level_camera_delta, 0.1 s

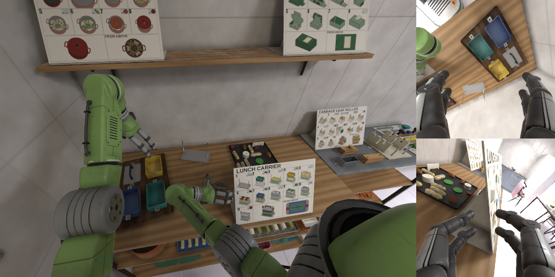R 99 672 399, 91 34 24, 38 -42 -83, 36, tips 18 -26 147, 18 26 147, -18 26 147, -18 -26 147. L -290 421 456, -2 99 17, -92 -9 37, 126, tips 18 74 147, 18 -74 147, -18 -74 147, -18 74 147. Base. Camera 1686, 0 65 76, 100 0 0

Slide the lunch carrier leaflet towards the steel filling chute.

R533506505499500500501t500500500i500500500m500500500r500500500 L501500500 B500500500
